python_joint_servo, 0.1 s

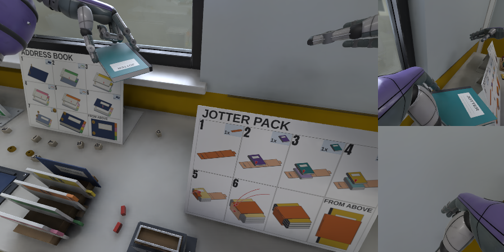R joints 99 63 -61 131 37 -71 138, 546 -162 399, 65 64 -40, 70 -71 0, 96, tips 15 -12 123, 21 105 124, 4 106 126, -12 107 122. L joints 91 52 -32 68 108 -102 -8, 500 289 342, -36 -45 -82, -76 65 -1, 58, tips 15 2 125, 14 -96 126, 6 -45 63, -10 -43 56. Torso joints 479. Base. Head 14 46. Camera 141 21 511, 68 17 -72, 24 -97 0
right.servo_j([1.725, 1.104, -1.061, 2.279, 0.641, -1.244, 2.404])
right.gripper.move(0.096)
right.move_thumb(0.015, -0.012, 0.123)
right.move_index(0.021, 0.105, 0.124)
right.move_middle(0.004, 0.106, 0.126)
right.move_ring(-0.012, 0.107, 0.122)
left.servo_j([1.592, 0.903, -0.554, 1.183, 1.884, -1.783, -0.133])
left.gripper.move(0.058)
left.move_thumb(0.015, 0.002, 0.125)
left.move_index(0.014, -0.096, 0.126)
left.move_middle(0.006, -0.045, 0.063)
left.move_ring(-0.010, -0.043, 0.056)
torso.move(0.479)
base.move(0.000, 0.000, 0.000)
head.move(0.242, 0.799)

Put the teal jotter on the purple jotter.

right.servo_j([1.724, 1.107, -1.060, 2.282, 0.642, -1.243, 2.405])
right.move_thumb(0.016, -0.012, 0.123)
right.move_index(0.021, 0.106, 0.124)
left.servo_j([1.591, 0.904, -0.553, 1.187, 1.886, -1.783, -0.131])
left.gripper.move(0.043)
left.move_thumb(0.016, -0.038, 0.123)
left.move_index(0.017, -0.057, 0.126)
base.move(-0.003, -0.004, 0.002)
